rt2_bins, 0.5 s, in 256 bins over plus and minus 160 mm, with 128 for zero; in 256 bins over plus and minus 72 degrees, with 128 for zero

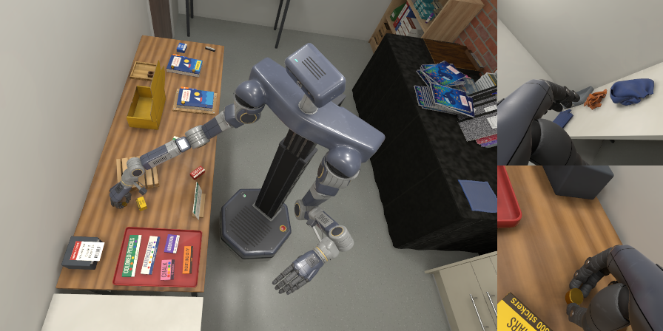R 602 -465 14, -1 1 -100, 99 -17 -1, 14, tips 15 34 123, 24 63 125, 7 61 124, -10 41 62, -21 39 56. L 439 298 329, 56 -14 -82, -79 20 -57, 96, tips 15 12 123, 21 -106 124, 4 -106 125, -13 -107 122, -28 -104 102. Base. Camera 745 200 1322, -48 -24 -85, -64 75 14

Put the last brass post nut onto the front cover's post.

0 128 127 142 128 128 128 255 128 124 129 128 130 129 128 130 129 128 129 125 127 129 125 128 128 128 128 128 128 0 128 128 128 128 128 128 128 128 128 128 128 128 128 128 128 128 128 128
